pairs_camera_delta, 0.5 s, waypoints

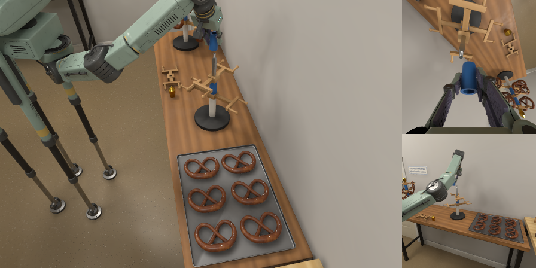R 45 -335 977, 22 26 94, -90 -33 30, 29. Base. Camera 871, 0 -67 -74

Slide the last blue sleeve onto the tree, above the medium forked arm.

position x=+1 y=+19 z=-29 rotation rx=+2.4 ry=+1.4 rz=+0.1 grip=-5 | base forward=+0 left=+0 turn_left=+0.0
